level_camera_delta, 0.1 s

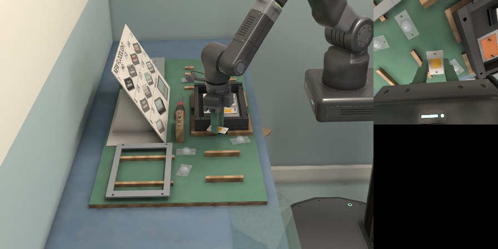R 69 845 1503, 0 100 0, 40 0 92, 33. Base. Camera 932, -1 49 87, 100 3 0

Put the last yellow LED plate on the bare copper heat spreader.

R520500562500478500495 B500500500
